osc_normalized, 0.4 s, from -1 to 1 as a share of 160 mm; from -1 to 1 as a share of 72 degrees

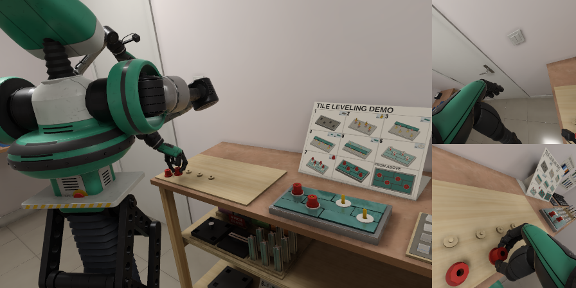R 411 -110 910, 1 1 -100, 18 -98 -1, 19, tips 15 29 124, 24 65 125, 6 62 125, -9 41 57, -21 40 52. L 548 61 1294, 0 0 -100, -100 0 0, 96, tips 15 12 123, 21 -106 124, 4 -106 125, -13 -107 122, -28 -104 102. Base. Camera -705 -555 1412, 92 21 -33, 18 -97 -13

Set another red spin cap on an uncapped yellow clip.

[-0.048, -0.219, 0.306, 0.004, -0.001, 0.011, 0.90, 0.003, 0.009, -0.004, -0.003, -0.007, 0.002, 0.000, 0.000, 0.000, -0.006, 0.005, -0.004, -0.002, 0.006, -0.007, 0.000, 0.000, 0.000, 0.000, 0.000, 0.000, -1.00, 0.000, 0.000, 0.000, 0.000, 0.000, 0.000, 0.000, 0.000, 0.000, 0.000, 0.000, 0.000, 0.000, 0.000, 0.000, 0.000, 0.000, 0.000]
